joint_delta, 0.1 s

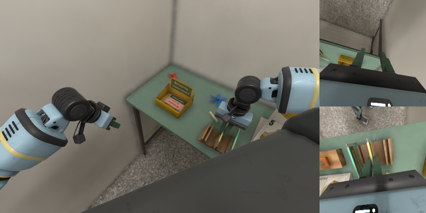R joints 106 80 -115 120 87 -67 94, 329 -376 79, -10 14 -99, 82 57 -1, 6. L joints 71 23 -62 99 54 -81 11, 508 33 114, 24 -32 -92, 79 61 -1, 44. Torso joints 477. Base. Head -21 50. Camera 137 -28 594, 61 -23 -76, -36 -93 0

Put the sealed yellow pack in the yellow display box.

R561512529523544420494494 L500500500499500501499500
